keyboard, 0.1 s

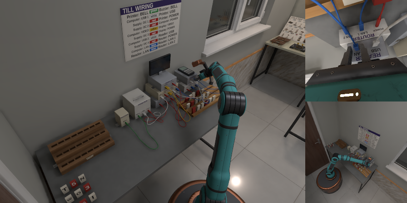R 380 897 1365, -42 75 50, -77 -1 -64, 25. Camera 1807, 0 64 77, 100 0 0

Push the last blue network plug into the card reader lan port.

> d1 r3 s2
